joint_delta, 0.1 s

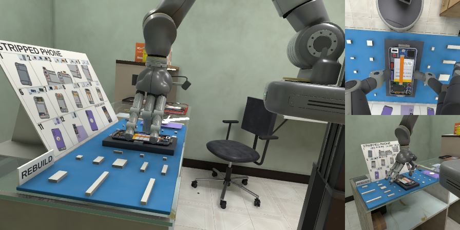R joints -6 30 22 122 -31 36 -71, 461 192 63, 0 0 -100, -27 96 0, 53, tips 0 -39 163, 30 125 157, 0 37 165, -30 125 157. Torso joints 906. Base. Camera 192 749 240, 34 -92 -21, -93 -37 10

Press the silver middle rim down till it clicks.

R500505500491499505497499t500499500i500500500m500498496r500500500 B500500500
